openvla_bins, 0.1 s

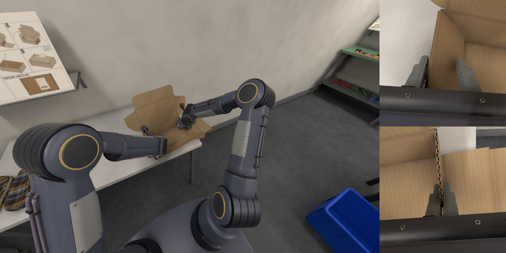R -40 8 854, -20 34 92, 87 -38 33, 2. L -215 89 732, -40 6 91, 79 -49 38, 44. Base. Camera 664, 0 -67 -74

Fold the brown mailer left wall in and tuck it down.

128 128 128 128 128 128 8 126 127 131 119 132 125 92 128 128 128
